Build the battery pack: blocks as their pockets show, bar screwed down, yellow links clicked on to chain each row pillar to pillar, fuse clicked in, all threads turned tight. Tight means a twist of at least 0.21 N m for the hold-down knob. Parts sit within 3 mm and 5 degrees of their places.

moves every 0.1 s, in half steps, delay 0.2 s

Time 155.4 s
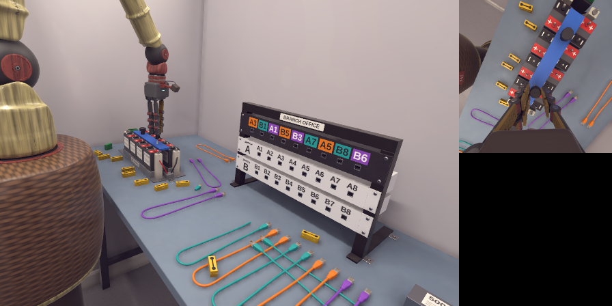C519 R438568503500600500532500595026e404420442

R500506496
R497512496
R497518496
R499518497
R499516497
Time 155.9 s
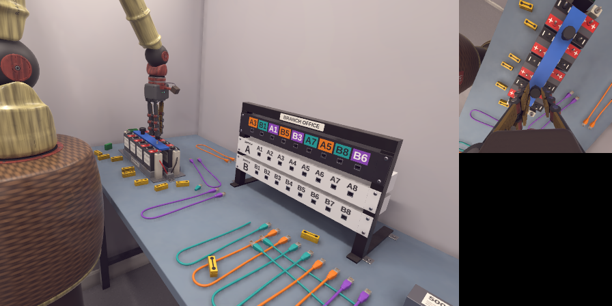C519 R438570503500600500532500595026e405421443

R500512496
R500506496
hold
hold
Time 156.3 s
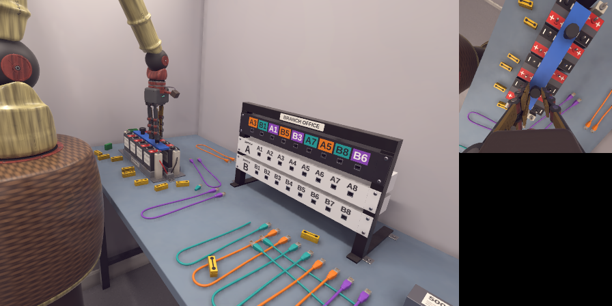C519 R438573503500600499532500595026e406422445

R502502497502546501500
R502502497502592501500
R502502497500616500500
R502502497500620500500
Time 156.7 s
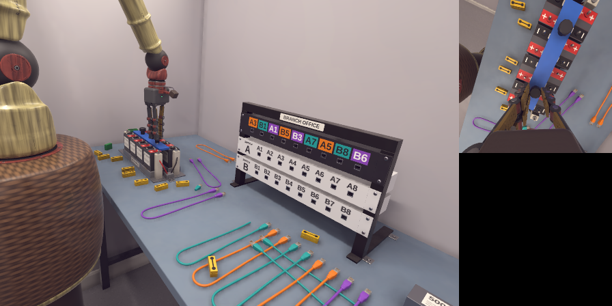C519 R438573503500600500551500586026e406422445

R502502497500620500500
R502502497500620500500
R502502497500620500500
R502502497500620500500
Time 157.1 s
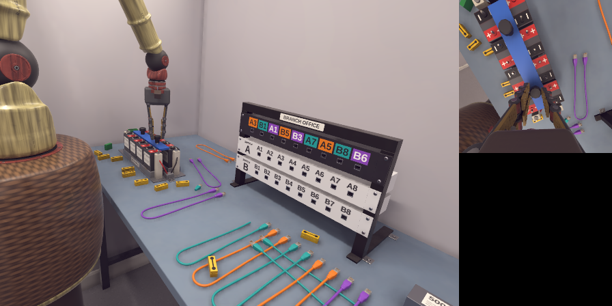C519 R438573503500600500598500521026e406422445

R502502497500620500500
R502502497500620500500
R502502497500620500500
R502502497500620500500
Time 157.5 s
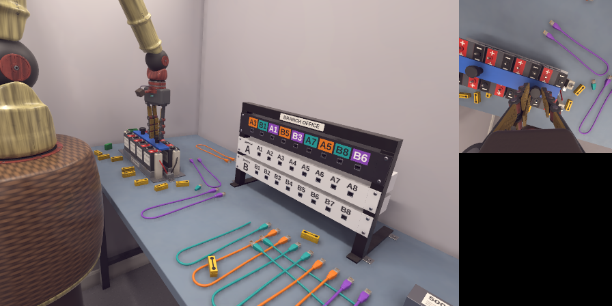C519 R438573503500600500581500441026e406422445

R502502497500620500500
R502502497500620500500
R502502497500620500500
R500502496500620500500
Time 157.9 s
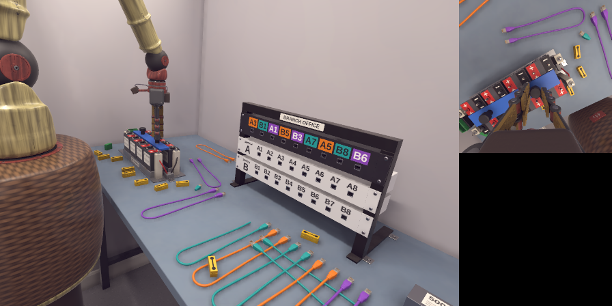C519 R438573503500600500511500401026e406422445

R500502496500620500500
R500502496500620500500
R500502496500620500500
R500502496500620500500
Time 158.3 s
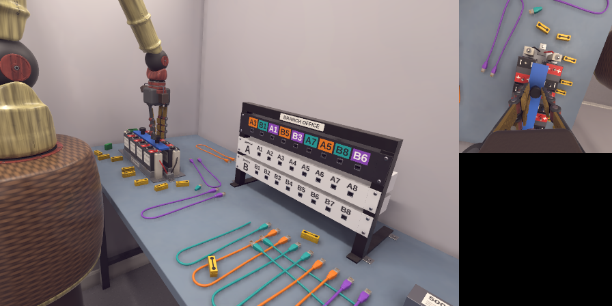C519 R438573503500600500433500425026e406422445

R500502496500620500500
R500502496500612500500
R502502497500572500500
R502500497500530500500
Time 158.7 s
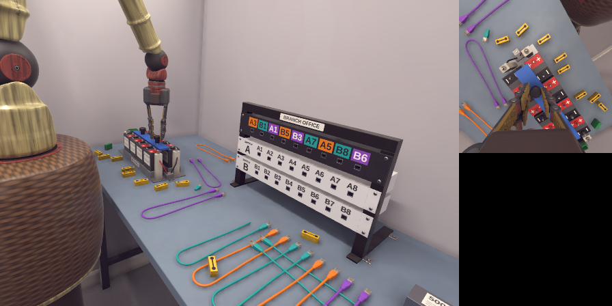C519 R438573503500600500400500499026e406422445

hold
hold
R502502497500500500510
hold
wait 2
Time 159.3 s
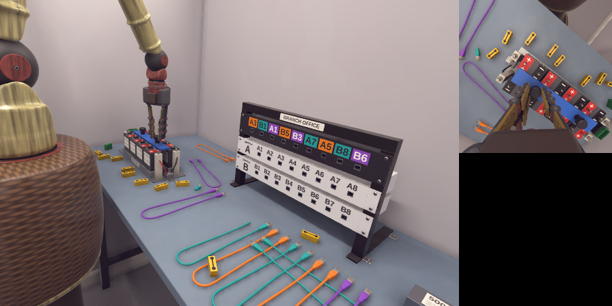C519 R438573503500600500402500521026e406422445

hold
hold
R497494496502494501500
R497494496502456501500
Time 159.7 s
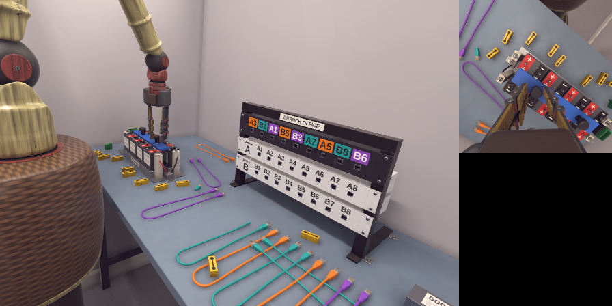C519 R438574503500600499402500521036e406423445

R499496497500414500500
R501496498500390500500
R501496498500386500500
R502496497500386500500
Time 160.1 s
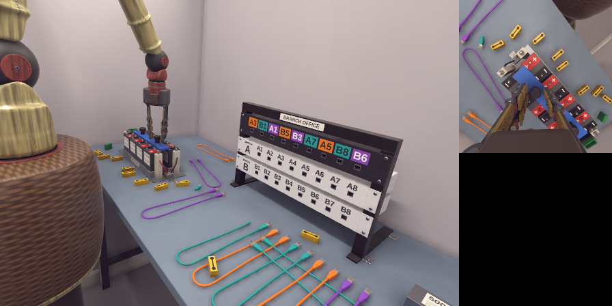C519 R438574502500600500400500492036e406422445

R500496496501386498500
R499496497502386501500
R499496497500386500500
R501498498500386500500
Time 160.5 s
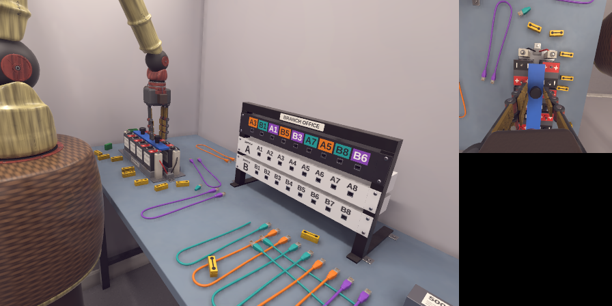C519 R438574503500600500437500423036e406422445

R501498498500384500500
R500496496500386500500
R500496496500386500500
R499496497500386500500
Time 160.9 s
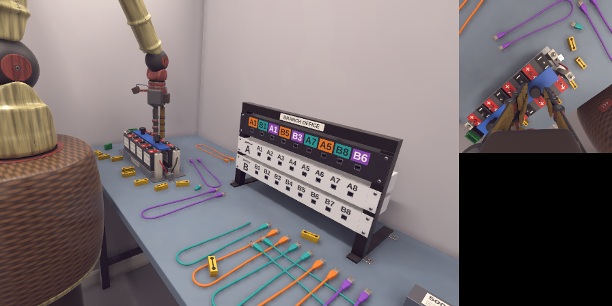C519 R438574503500600500512500401036e406422445

R501496498500386500500
R501496498502386501500
R501496498502386501500
R500496496500384500500
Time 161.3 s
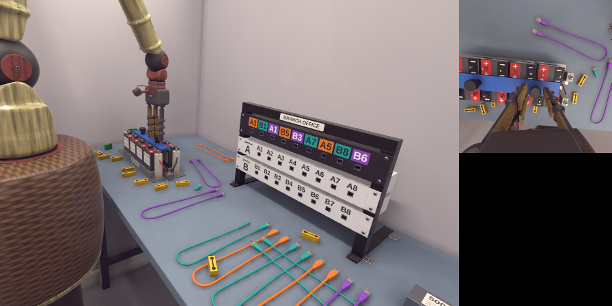C519 R438573503500600499580500440036e406422445

R500496496501384498500
R499498497501386498500
R499498497500386500500
R501496498500386500500
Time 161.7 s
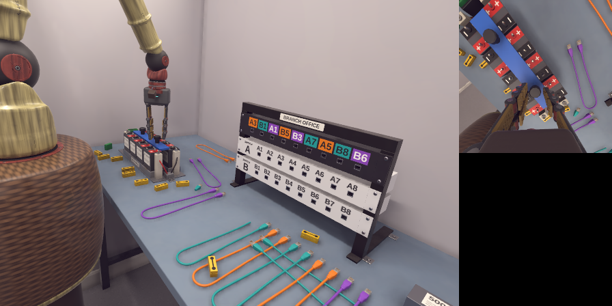C519 R438573503500600500599500517036e406422445

R501496498500386500500
R501496498500386500500
R499496497500386500500
R499496497502386501500
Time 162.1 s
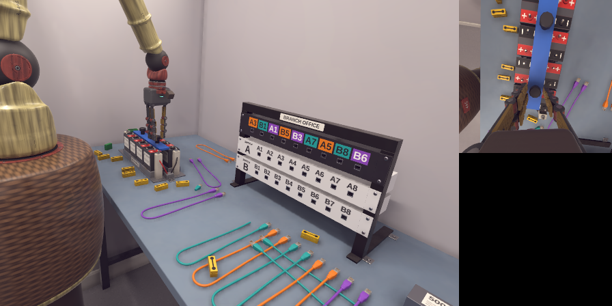C519 R438573503500600500556500583036e406422445

R500496496502386501500
R500496496501386498500
R499496497501392498500
R499498497500430500500
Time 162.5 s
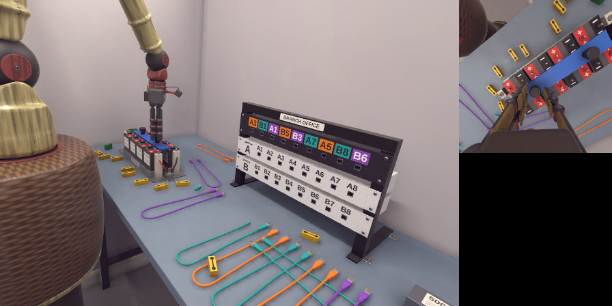C519 R438573503499600500479500598036e406422445

R501498498500472500500
hold
R499496497500500500477
hold
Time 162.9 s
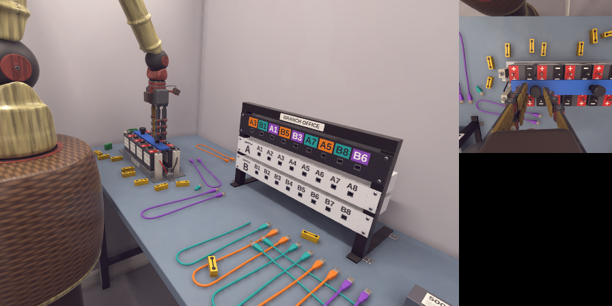C519 R438573503500600500434500575036e406422445

hold
hold
hold
hold
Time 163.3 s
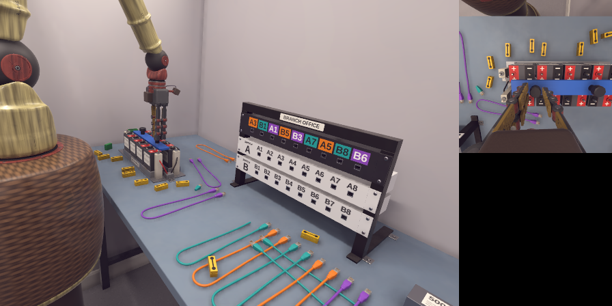C519 R438573503500600499434500575029e406422445

hold
hold
R502496497502508501500
R502496497502546501500
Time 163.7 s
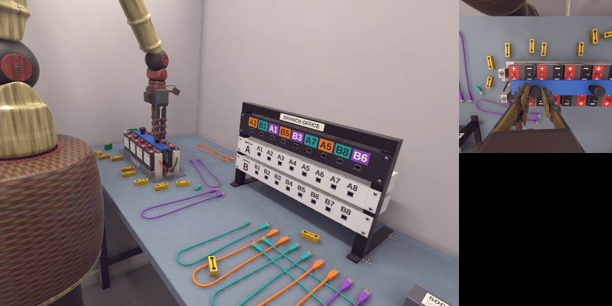C519 R438573503500600499434500575026e406422445

R502496497500586500500
R502496497500610500500
R502496497500614500500
R502496497500614500500
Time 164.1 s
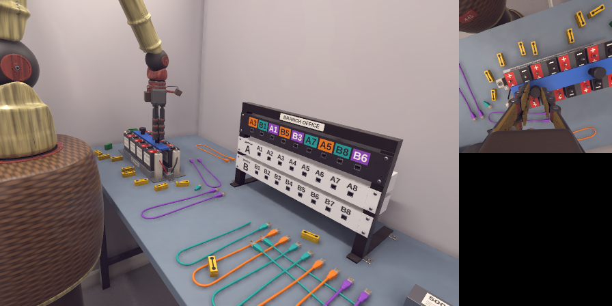C519 R438573503500600500468500595026e406422445

R501496498500614500500
R501496498500614500500
R501496498500614500500
R501496498500616500500
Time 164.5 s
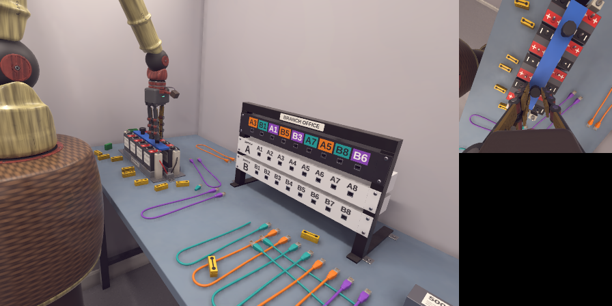C519 R438573503500600500546500589026e406422445

R501496498500616500500
R501496498500614500500
R501496498500614500500
R501496498500614500500
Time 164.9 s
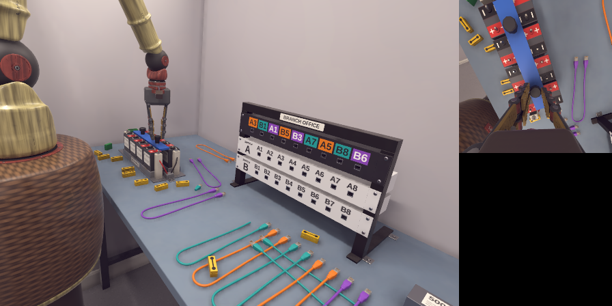C519 R438573503500600500596500528026e406422445

R501496498500616500500
R501496498500616500500
R503496499500614500500
R503496499500614500500
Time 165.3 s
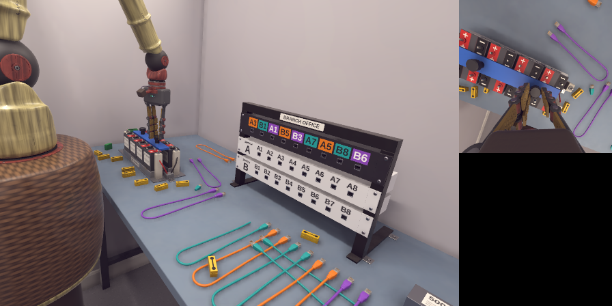C519 R438573503500600500586500449026e406422445

R503496499500614500500
R503496499500614500500
R503496499500614500500
R504496497500616500500
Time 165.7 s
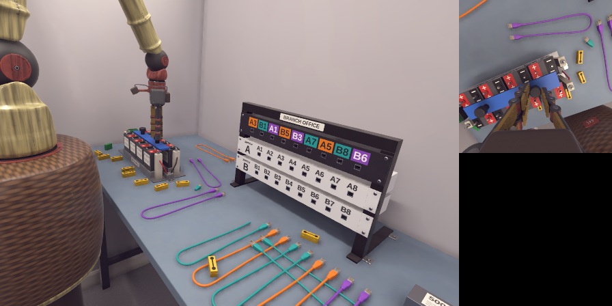C519 R438573503500600500524500403026e406422445

R504496497500616500500
R504496497500614500500
R504496497500614500500
R504496497500614500500
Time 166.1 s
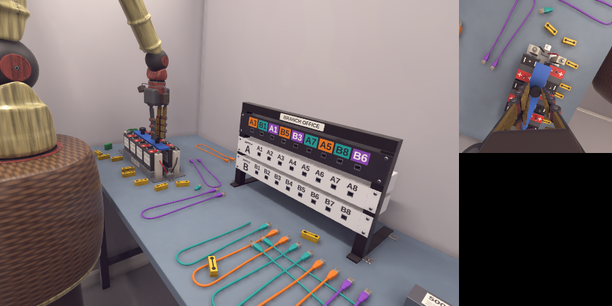C519 R438573503500600500446500416026e406422445

R502496497500614500500
R502496497500614500500
R502496497500608500500
R502496497500570500500
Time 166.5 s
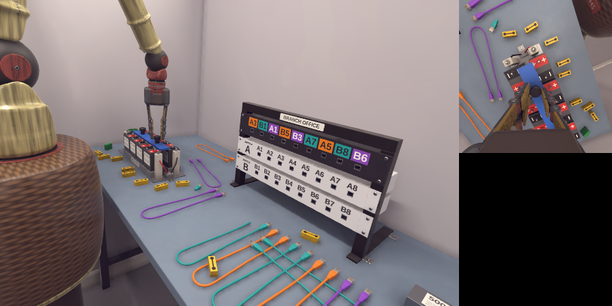C519 R438573503500600500402500481026e406422445

R502496497500528500500
hold
R502496497500500500500
hold
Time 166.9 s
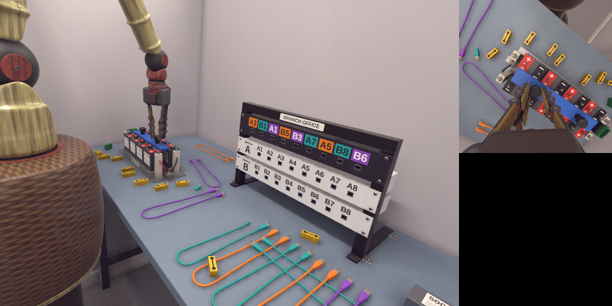C519 R438573503500600500403500522026e406422445

R502496497500500500510
hold
hold
hold
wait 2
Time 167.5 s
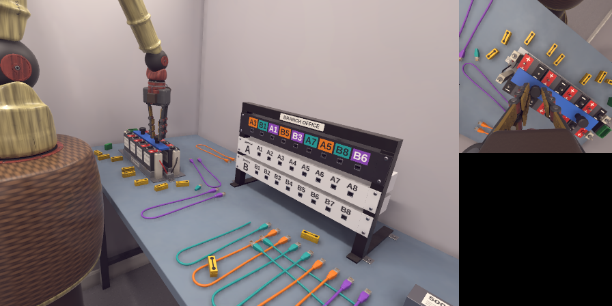C519 R438573503500600500403500523028e406422445

R498498499500492500500
R499498497500454500500
R499498497500414500500
R502496497500390500500
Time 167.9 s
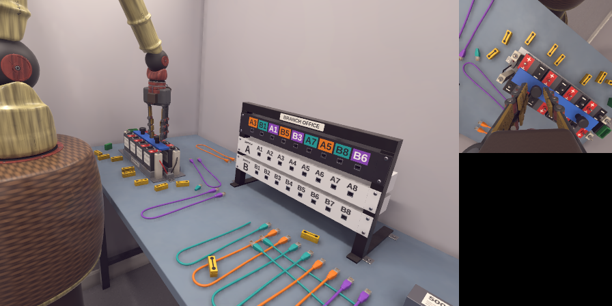C519 R438573503500600500402500521036e406422445

R502496497500386500500
R500496496500386500500
R499498497500386500500
R499496497500384500500
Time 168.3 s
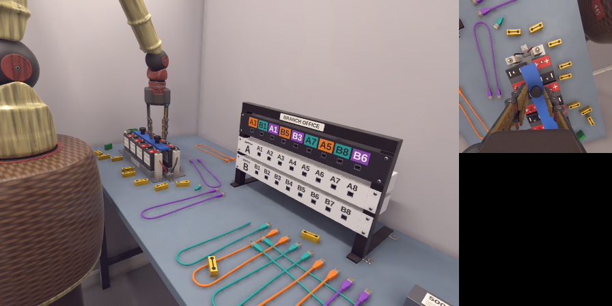C519 R438573503500600500411500454036e406422445

R501496498500384500500
R499496497500386500500
R499498497500386500500
R500498496500386500500
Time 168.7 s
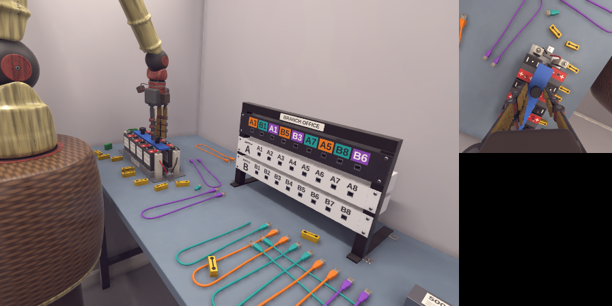C519 R438573503500600500472500404036e406422445

R502496497502386501500
R502496497502386501500
R501496498500386500500
R499498497500386500500
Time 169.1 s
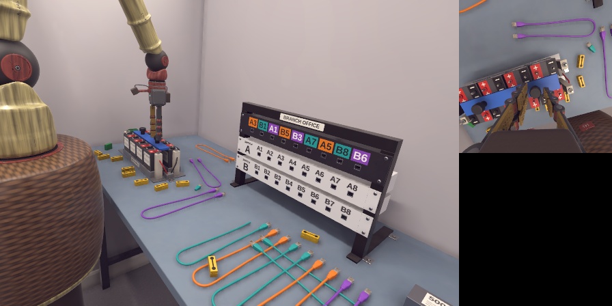C519 R438573503500600500550500413036e406422445

R499496497500386500500
R500496496501386498500
R499496497501384498500
R499498497500384500500
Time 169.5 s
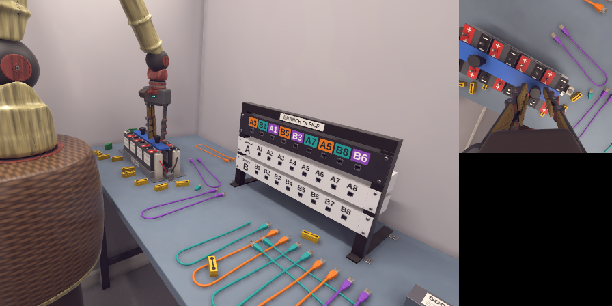C519 R438573503499600500597500476036e406422445

R501498498500386500500
R501498498500386500500
R499496497500386500500
R500496496500386500500
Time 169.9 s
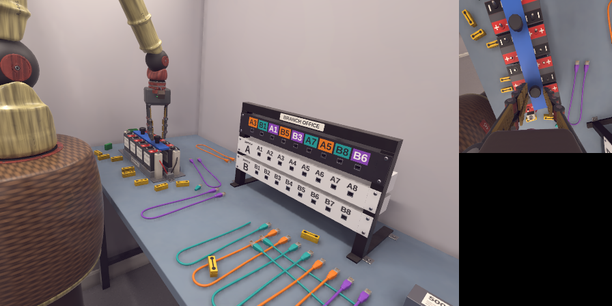C519 R438573503500600500584500554036e406422445

R500496496502386501500
R500498496502386501500
R499496497501386498500
R501496498501386498500
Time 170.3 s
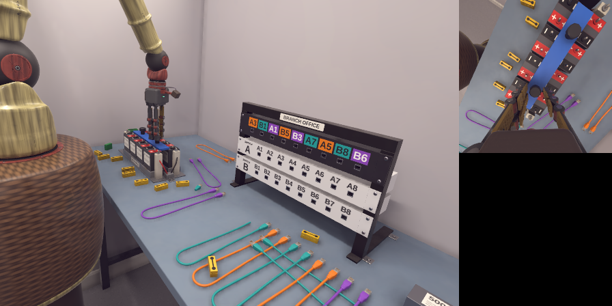C519 R438573503500600500520501598036e406422445

R499496497500392500500
R499498497500430500500
R499498497500472500500
hold
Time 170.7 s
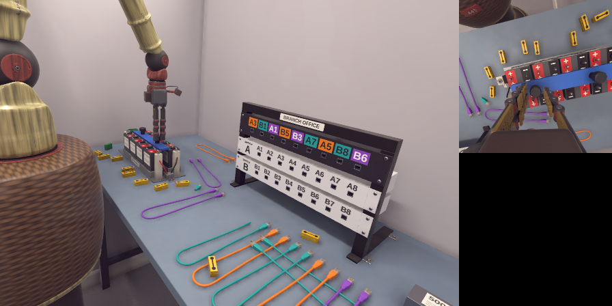C519 R438573503500600500444500583036e406422445

R502496497502500501477
hold
hold
hold
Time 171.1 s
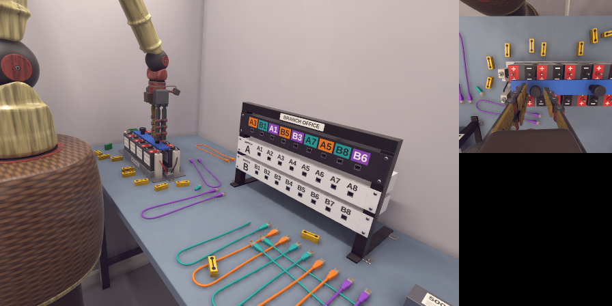C519 R438573503500600500434500575036e406422445

hold
hold
hold
hold
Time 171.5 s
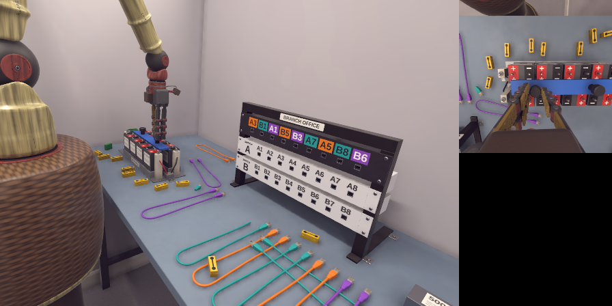C519 R438573503500600500434500575027e406422445

R500496496498508499500
R500496496498546499500
R500496496500586500500
R500496496500610500500
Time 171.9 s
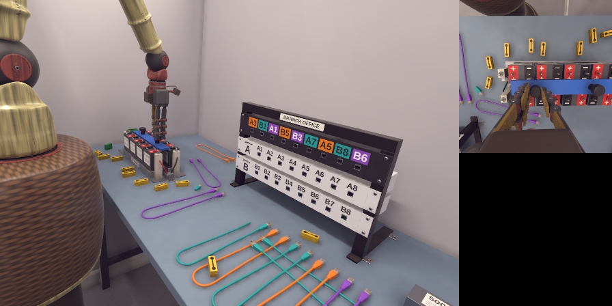C519 R438573503500600500435500576026e406422445

R500496496500614500500
R499496497499614502500
R499496497499614502500
R499496497499614502500
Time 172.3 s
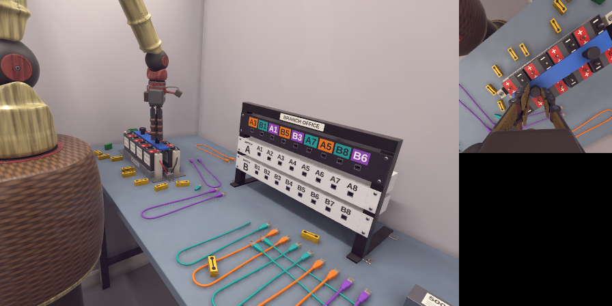C519 R438573503500600500498500600026e406422444

R501496498499614502500
R501496498499616502500
R500496500499616502500
R500496500499614502500
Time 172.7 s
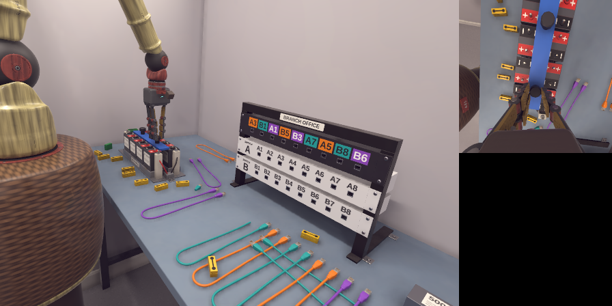C519 R438573503500600500571500571026e406422444

R500496500501614503500
R502496501502614501500
R503496499502616501500
R503496499502616501500
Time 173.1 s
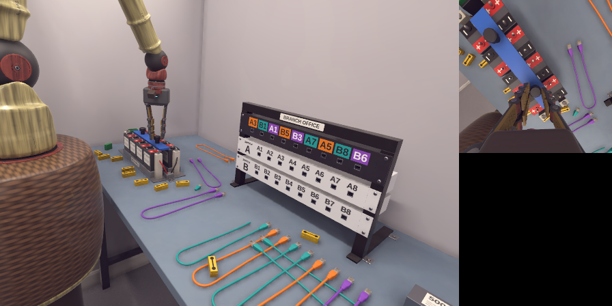C519 R438573502500600499600499498026e406422445

R503496499502614501500
R503496499502614501500
R503496499502616501500
R503496499503616499500
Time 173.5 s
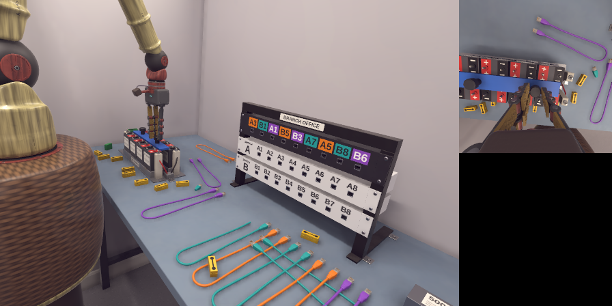C519 R437573503500600499567499426026e406422445

R504498497503614499500
R504496497501614498500
R504496497501616498500
R504496497501616498500
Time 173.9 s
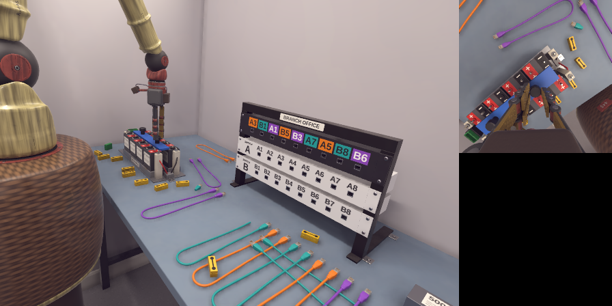C519 R437573503500600499493499400026e406422445

R504496497501614498500
R505496496501614498500
R505496496500614500500
R503496495500614500500
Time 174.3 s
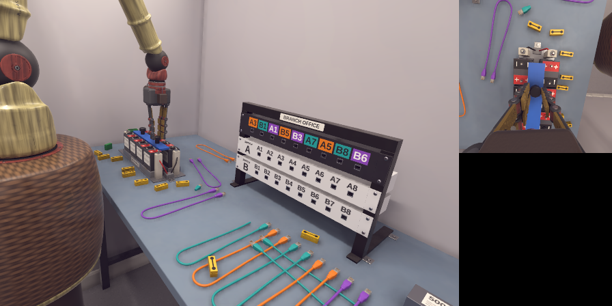C519 R437574503500600500423499436026e406422445

R503496495500608500500
R503496495500570500500
R503496495500528500500
hold
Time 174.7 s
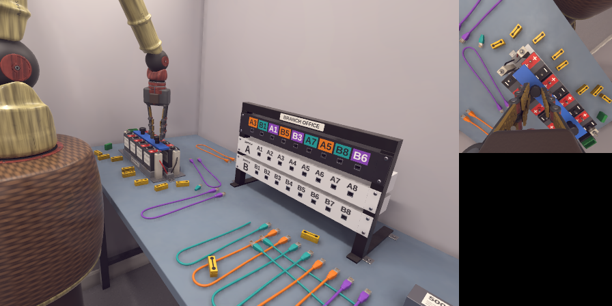C519 R438574503500600500400500510026e406422445

hold
R502496497500500500510
hold
hold
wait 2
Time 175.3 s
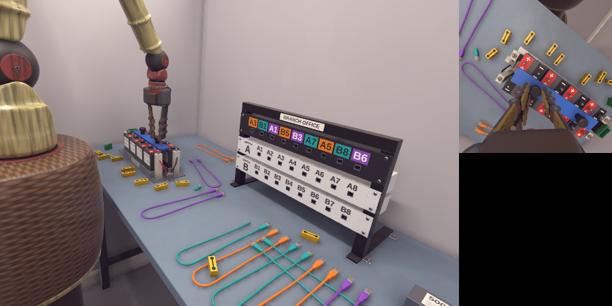C519 R438574503500600500403500523026e406422445

R500498496
R499498497500492500500
R499498497500454500500
R499496497501414498500
